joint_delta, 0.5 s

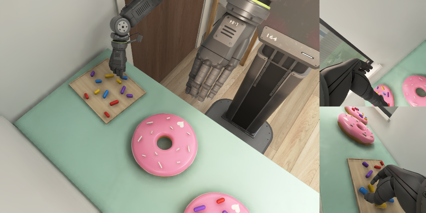R joints -25 65 12 84 99 -48 -56, 389 -510 847, 0 0 -100, 87 50 0, 15, tips 12 20 105, 12 58 105, 5 37 63, -8 34 56, -18 33 50. L joints 147 -4 -120 73 120 -69 65, 515 -90 1325, 0 0 -100, -100 0 0, 81, tips 13 10 103, 18 -89 104, 3 -90 105, -11 -90 102, -24 -88 86. Torso joints 785. Base. Camera 783 14 1683, -38 -31 -87, -63 77 1

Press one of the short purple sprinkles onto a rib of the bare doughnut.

R521486475484494505488501t500500500i500500500m500500500r500500499l500500500 B500500500
